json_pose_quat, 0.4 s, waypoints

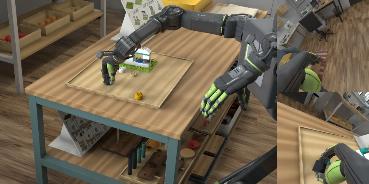R 594 -299 55, 1 0 -100, 33 -94 1, 26, tips 15 26 124, 23 67 125, 6 67 125, -10 41 58, -21 40 53. L 358 355 293, 0 0 -100, -100 0 0, 96, tips 15 12 123, 21 -106 124, 4 -106 125, -13 -107 122, -28 -104 102. Base. Camera 817 1325 912, -19 -85 -49, -98 19 4
{"right": {"position": [0.594, -0.299, 0.055], "rotation": [0.003, 0.986, 0.167, 0.003], "gripper": 0.026, "thumb": [0.015, 0.026, 0.124], "index": [0.023, 0.067, 0.125], "middle": [0.006, 0.067, 0.125], "ring": [-0.010, 0.041, 0.058], "little": [-0.021, 0.040, 0.053]}, "left": {"position": [0.358, 0.355, 0.293], "rotation": [0.001, 0.708, -0.706, 0.001], "gripper": 0.096, "thumb": [0.015, 0.012, 0.123], "index": [0.021, -0.106, 0.124], "middle": [0.004, -0.106, 0.125], "ring": [-0.013, -0.107, 0.122], "little": [-0.028, -0.104, 0.102]}, "base": [0.000, 0.000, 0.000]}

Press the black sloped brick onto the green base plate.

{"right": {"position": [0.560, -0.291, 0.059], "rotation": [0.002, 1.000, 0.024, 0.002], "gripper": 0.011, "thumb": [0.017, 0.055, 0.113], "index": [0.021, 0.051, 0.120], "middle": [0.006, 0.053, 0.119], "ring": [-0.010, 0.041, 0.057], "little": [-0.021, 0.040, 0.052]}}
